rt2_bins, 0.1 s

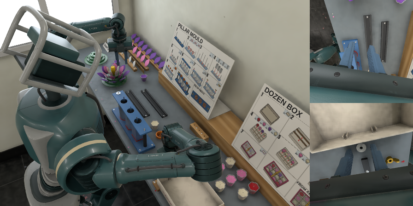R 372 -138 26, 0 0 -100, -100 0 0, 38. L 400 386 232, 0 1 -100, 94 -34 0, 29. Base. Camera -9 -725 992, 35 66 -66, 88 -48 -1

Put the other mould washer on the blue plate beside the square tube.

0 128 129 126 128 128 128 167 128 128 128 128 128 128 189 128 128 128
